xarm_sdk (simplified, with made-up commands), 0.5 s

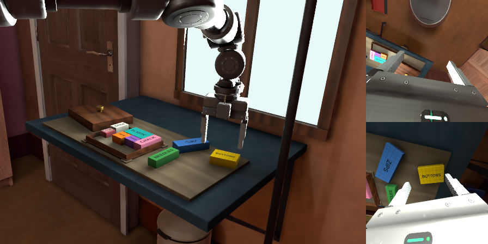R 561 -556 74, 0 1 -100, 17 -99 -1, 88. L 315 34 338, 0 0 -100, 0 100 0, 110. Camera -203 -779 407, 86 38 -34, 42 -90 5
right.set_servo_cartesian([561.0, -556.1, 74.5, -179.7, 0.1, 9.5])
right.set_gripper_position(679)
left.set_servo_cartesian([315.2, 33.5, 337.9, 180.0, 0.0, -180.0])
left.set_gripper_position(850)

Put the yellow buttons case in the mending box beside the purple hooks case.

right.set_servo_cartesian([562.5, -568.9, 66.7, -180.0, 0.2, 3.1])
left.set_servo_cartesian([315.5, 34.0, 337.8, 180.0, 0.0, -179.9])
